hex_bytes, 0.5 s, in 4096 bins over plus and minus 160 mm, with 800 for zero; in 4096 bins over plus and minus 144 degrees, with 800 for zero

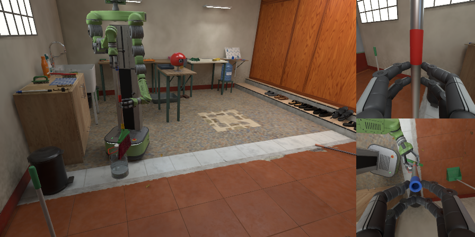R -494 251 1602, -1 100 -1, 20 0 -98, 18, tips 18 -17 147, 18 17 147, -18 7 143, -18 -6 143. L -474 561 1611, -78 0 -62, -62 0 78, 18, tips 18 17 145, 18 -17 145, -18 -17 145, -18 17 146. Base. Camera 1347, 1 39 92, 100 -2 0

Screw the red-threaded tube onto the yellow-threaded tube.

7FF7FF806800800800FAB8007E880C7ED81A80B800800800800800800800800800800800800FDB8007CA7EE8008487DD8008427DE8007B47E8800800800
